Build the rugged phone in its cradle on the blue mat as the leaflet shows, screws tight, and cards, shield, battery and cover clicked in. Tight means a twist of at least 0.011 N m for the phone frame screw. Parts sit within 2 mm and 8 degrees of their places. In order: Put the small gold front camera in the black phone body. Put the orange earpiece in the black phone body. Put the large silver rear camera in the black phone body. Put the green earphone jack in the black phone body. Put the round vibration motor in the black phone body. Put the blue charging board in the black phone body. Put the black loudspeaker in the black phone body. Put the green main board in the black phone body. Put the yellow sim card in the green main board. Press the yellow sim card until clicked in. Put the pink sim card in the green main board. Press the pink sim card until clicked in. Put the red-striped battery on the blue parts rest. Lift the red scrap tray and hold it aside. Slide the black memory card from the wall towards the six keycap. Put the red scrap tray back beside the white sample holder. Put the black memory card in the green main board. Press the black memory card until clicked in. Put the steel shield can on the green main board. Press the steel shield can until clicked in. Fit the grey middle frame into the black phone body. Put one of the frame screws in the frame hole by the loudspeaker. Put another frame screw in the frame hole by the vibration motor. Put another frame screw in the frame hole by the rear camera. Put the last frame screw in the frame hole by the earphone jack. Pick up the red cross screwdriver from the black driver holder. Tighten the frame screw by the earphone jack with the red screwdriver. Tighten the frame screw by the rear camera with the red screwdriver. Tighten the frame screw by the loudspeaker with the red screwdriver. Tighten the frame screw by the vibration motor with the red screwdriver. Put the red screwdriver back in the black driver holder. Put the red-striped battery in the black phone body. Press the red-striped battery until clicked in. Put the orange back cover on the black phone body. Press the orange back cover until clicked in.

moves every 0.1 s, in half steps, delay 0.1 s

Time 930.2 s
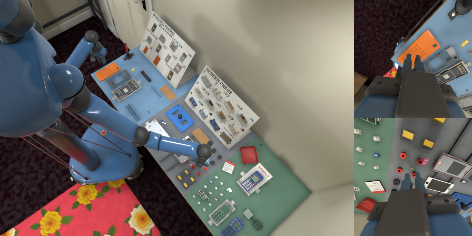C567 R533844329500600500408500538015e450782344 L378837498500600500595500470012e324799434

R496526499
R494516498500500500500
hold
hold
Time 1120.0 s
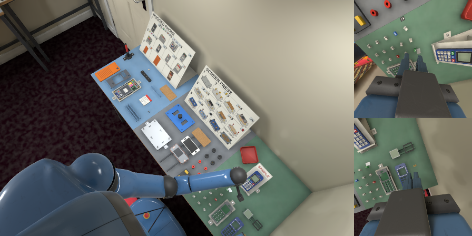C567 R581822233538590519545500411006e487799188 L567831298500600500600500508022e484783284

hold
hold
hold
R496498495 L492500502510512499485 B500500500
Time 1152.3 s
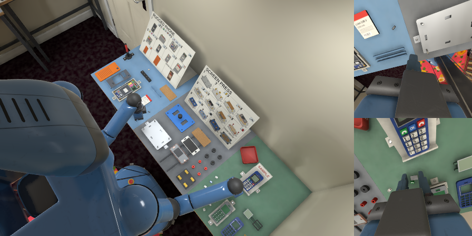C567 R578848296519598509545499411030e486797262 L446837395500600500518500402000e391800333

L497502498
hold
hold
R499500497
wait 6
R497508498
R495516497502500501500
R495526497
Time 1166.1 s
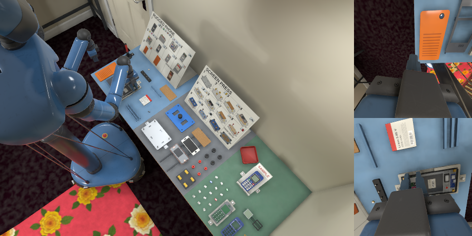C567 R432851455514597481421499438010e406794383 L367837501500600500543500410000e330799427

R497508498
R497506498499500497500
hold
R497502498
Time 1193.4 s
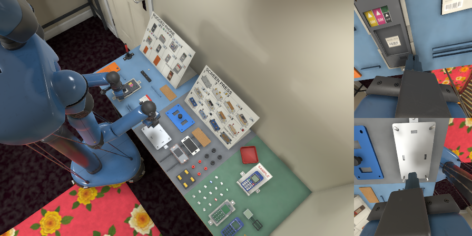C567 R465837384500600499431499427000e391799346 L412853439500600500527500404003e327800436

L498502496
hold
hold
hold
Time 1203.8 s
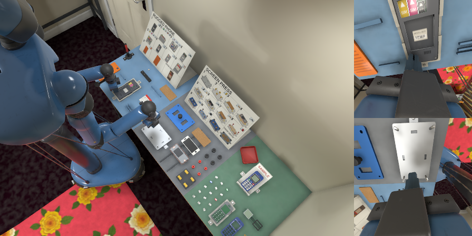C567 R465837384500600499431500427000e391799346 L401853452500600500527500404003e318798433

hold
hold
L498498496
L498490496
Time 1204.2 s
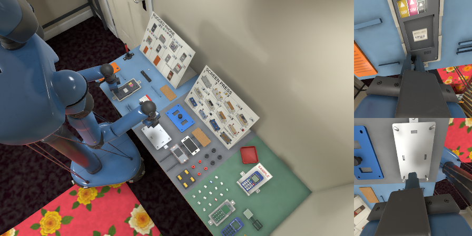C567 R465837384500600499431499427000e391799346 L401853452500600500527500404013e318798433

L498488496
hold
hold
hold
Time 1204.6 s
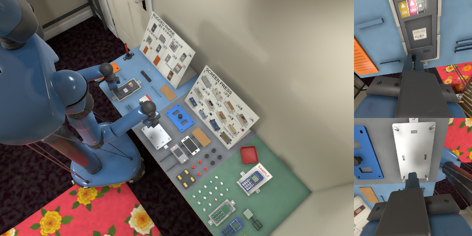C567 R465837384500600499431500427000e391799346 L401851451500600500527500404010e318798433

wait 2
L504490501
L513478506500500500503
L530480520
L550488533
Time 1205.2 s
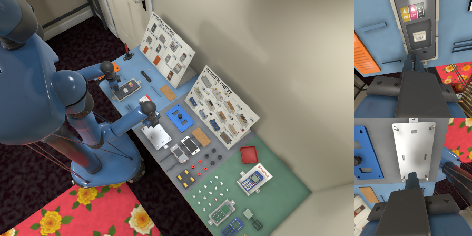C567 R465837384500600499431500427000e391799346 L404847453500600500527500404010e320799433

L566496545
L578500550
L581500555
L581500555
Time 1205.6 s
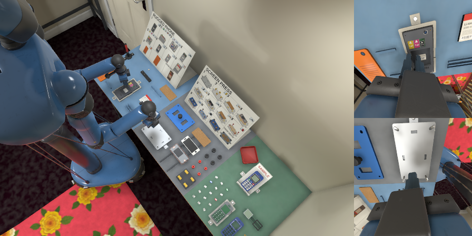C567 R465837384500600499431500427000e391799346 L419846464500600499527499404013e336800437

L581500555
L580502553
L575504550
L568506546
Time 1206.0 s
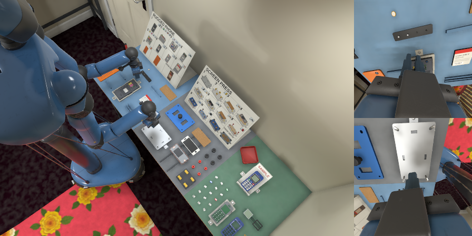C567 R465837384500600499431500427000e391799346 L438846477499600499527500404013e356797444

L553510536
L538514526
L518516512
L503516502
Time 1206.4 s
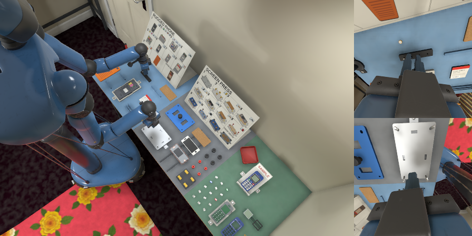C567 R466837384500600499431499427000e391799346 L449849485499600499527500404013e370792450

hold
L498504496
hold
hold
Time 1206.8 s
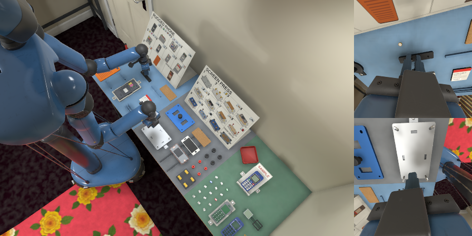C567 R465837384500600499431500427000e391799346 L449851485500600500527500404013e370791451

hold
hold
L497500498
hold
L497500501
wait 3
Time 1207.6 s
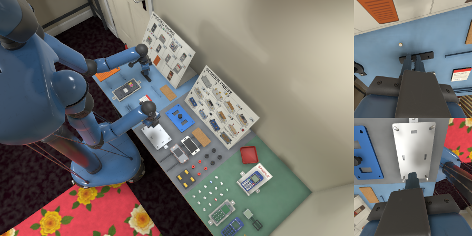C567 R465837384500600499431500427000e391799346 L449851485500600500527500404013e370791451

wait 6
L498504496
L496510495
L497512498
L497512498
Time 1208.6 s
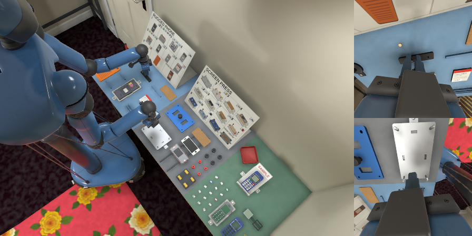C567 R465837384500600499431500427000e391799346 L449852485500600500527500404013e370791451

hold
hold
L497500498501500498487
hold
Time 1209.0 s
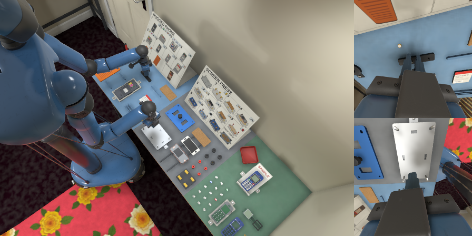C567 R465837384500600499431500427000e391799346 L449853485500600500527500404013e370791451

hold
hold
hold
hold
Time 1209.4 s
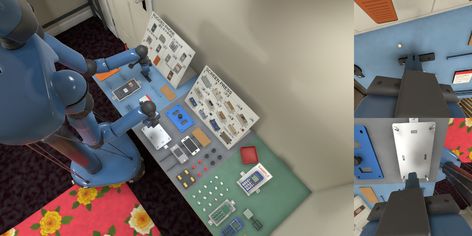C567 R465837384500600499431500427000e391799346 L449853485500600500527500404004e370791451

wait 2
L498486496
L496472492
L490458476
L478462457
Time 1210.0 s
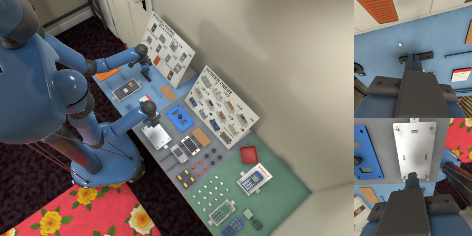C567 R466837384500600499431499427000e391799346 L449849485501600500527500404003e369792450

L472478438
L470492427
L470504427
L472510433
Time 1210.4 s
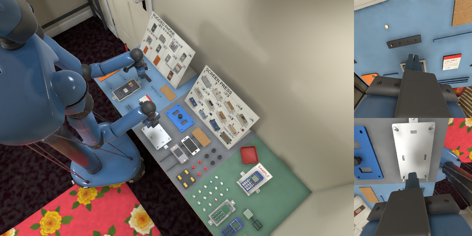C567 R465837384500600499431500427000e391799346 L443845471501600500527500404003e363795445

L477516448
L481522463
L490520479
L496516492
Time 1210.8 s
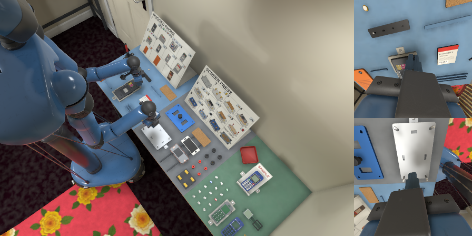C567 R465837384500600499431500427000e391799346 L439848461500600500527500404003e357797441

L497510498
hold
hold
hold
hold
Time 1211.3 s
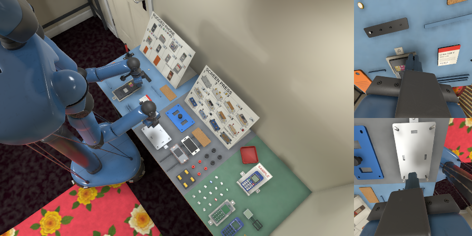C567 R466837384500600499431499427000e391799346 L439850461500600500527500404003e356797440

hold
hold
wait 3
L498506499
L498510499
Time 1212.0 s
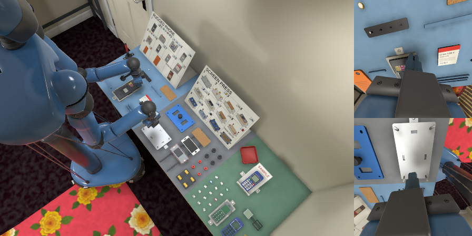C567 R465837384500600499431500427000e391799346 L439850461500600500527500404003e356797440

L498510499
L497508498
L497508498
hold
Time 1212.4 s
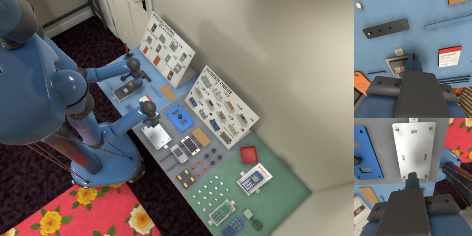C567 R465837384500600499431499427000e391799346 L439851461500600500527500404003e356797440

L497504498
L498504496
hold
hold
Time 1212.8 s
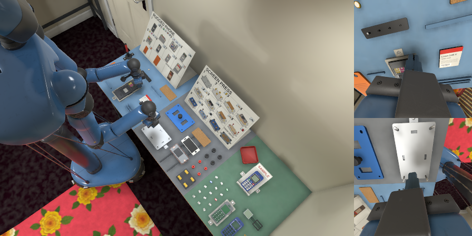C567 R465837384500600499431500427000e391799346 L439852461500600500527500404003e356797440

L498502499
hold
L497500498502500501510
L498500496502500501507
L499502497500500500500
hold
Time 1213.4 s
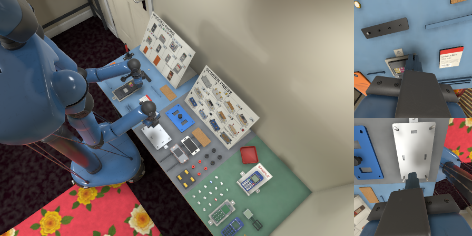C567 R465837384500600499431500427000e391799346 L439852461500600501527501404003e356797440

hold
L497500498
hold
hold
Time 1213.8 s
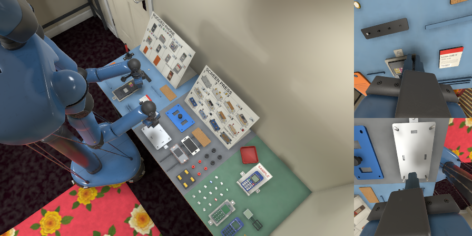C567 R465837384500600499431500427000e391799346 L439852461500600500527500404013e356797440

hold
L497494498
L497486498
L498490496
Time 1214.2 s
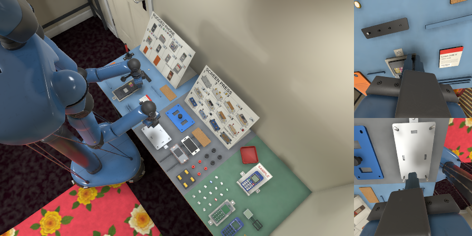C567 R465837384500600499431500427000e391799346 L439852461500600500527500404010e356797440

hold
hold
hold
L498488503
